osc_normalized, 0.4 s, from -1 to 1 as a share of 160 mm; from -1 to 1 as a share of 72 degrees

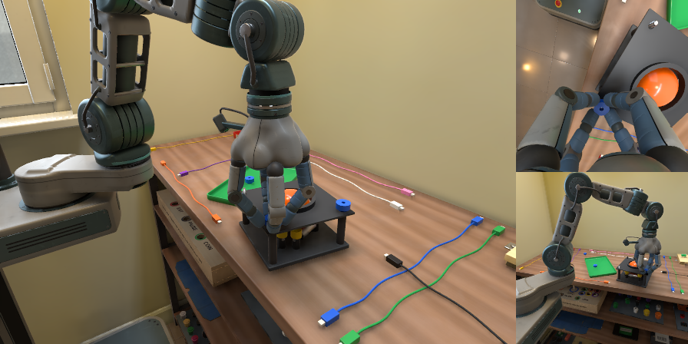R 336 -447 98, 0 0 -100, 88 -47 0, 18, tips 0 -18 157, 17 0 157, 0 19 157, -20 0 156. Base. Camera 95 -787 345, 50 78 -38, 83 -55 -3

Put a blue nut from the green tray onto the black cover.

[-0.001, 0.001, -0.001, 0.002, 0.000, -0.657, 0.97, 0.000, 0.000, 0.000, 0.000, 0.000, 0.000, 0.000, 0.000, 0.000, 0.000, 0.000, 0.000, 0.000, 0.000, 0.000]
